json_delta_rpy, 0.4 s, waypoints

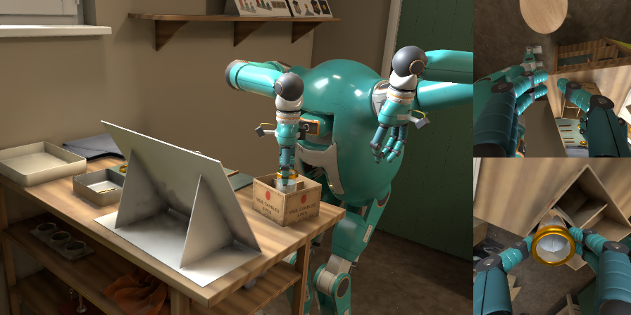R 453 174 131, -3 1 -100, -76 -65 2, 46, tips 0 -32 145, 12 30 146, -12 32 146. L 320 370 215, -7 -16 -98, 99 -9 -6, 12, tips 0 16 146, 12 -14 146, -12 -14 146. Base. Camera 1279 912 546, -63 -71 -32, -76 65 4

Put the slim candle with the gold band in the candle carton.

{"right": {"position": {"x": 0.0, "y": -0.5, "z": -1.5}, "rotation": {"roll": 0.0, "pitch": -0.1, "yaw": 0.0}, "grip": 0.38, "thumb": {"thumb_x": 0.0, "thumb_y": -2.0, "thumb_z": 0.1}, "index": {"index_x": 0.0, "index_y": 2.1, "index_z": 0.0}, "middle": {"middle_x": 0.0, "middle_y": 2.1, "middle_z": 0.0}}, "left": {"position": {"x": -0.1, "y": -0.1, "z": 0.3}, "thumb": {"thumb_x": 0.0, "thumb_y": 0.0, "thumb_z": 0.1}, "index": {"index_x": 0.0, "index_y": 0.5, "index_z": -0.1}, "middle": {"middle_x": 0.0, "middle_y": 0.4, "middle_z": -0.1}}, "base": {"forward": 0.0, "left": -0.2, "turn_left": 0.0}}
